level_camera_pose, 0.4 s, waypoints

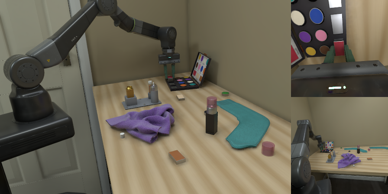R 103 357 1297, 0 100 0, -100 0 -7, 27. Base. Camera 391, -3 34 94, 100 8 0
R526589574500600500400500493027 B500500500

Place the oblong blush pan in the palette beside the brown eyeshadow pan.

R526592574500600500400500493022
